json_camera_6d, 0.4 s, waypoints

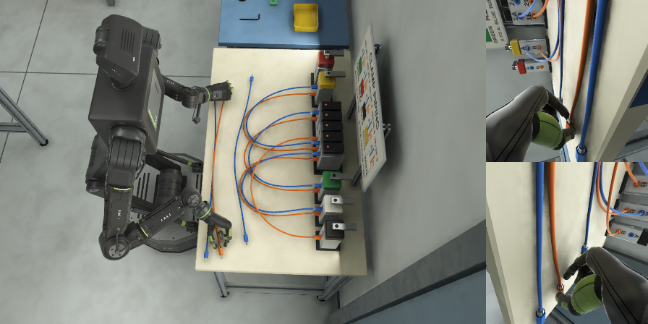R -82 301 1612, 3 98 19, 93 -10 36, 13, tips 15 27 124, 15 66 125, 7 44 73, -10 40 66, -21 39 58. L -73 -313 1900, 16 -45 88, -99 -12 12, 2, tips 14 -34 124, 16 -59 125, 7 -44 69, -10 -40 61, -21 -40 55. Base. Camera 1607, -1 -42 -91
{"right": {"position": [-0.082, 0.301, 1.612], "rotation": [-0.371, -0.168, 0.913, 0.928, -0.098, 0.359], "gripper": 0.013, "thumb": [0.015, 0.027, 0.124], "index": [0.015, 0.066, 0.125], "middle": [0.007, 0.044, 0.073], "ring": [-0.010, 0.040, 0.066], "little": [-0.021, 0.039, 0.058]}, "left": {"position": [-0.073, -0.313, 1.900], "rotation": [-0.049, 0.885, 0.464, -0.986, -0.118, 0.120], "gripper": 0.002, "thumb": [0.014, -0.034, 0.124], "index": [0.016, -0.059, 0.125], "middle": [0.007, -0.044, 0.069], "ring": [-0.010, -0.040, 0.061], "little": [-0.021, -0.040, 0.055]}, "base": [0.000, 0.000, 0.000]}

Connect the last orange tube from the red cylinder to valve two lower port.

{"right": {"position": [-0.080, 0.312, 1.610], "rotation": [-0.173, -0.202, 0.964, 0.966, -0.226, 0.126], "gripper": 0.014, "thumb": [0.015, 0.027, 0.124], "index": [0.015, 0.067, 0.124], "middle": [0.007, 0.044, 0.075], "ring": [-0.010, 0.040, 0.066], "little": [-0.022, 0.039, 0.060]}, "left": {"position": [-0.073, -0.313, 1.900], "rotation": [-0.049, 0.884, 0.464, -0.986, -0.118, 0.120], "gripper": 0.000, "thumb": [0.015, -0.040, 0.122], "index": [0.016, -0.054, 0.124], "middle": [0.007, -0.044, 0.067], "ring": [-0.010, -0.041, 0.060], "little": [-0.021, -0.041, 0.053]}, "base": [0.000, 0.000, 0.000]}
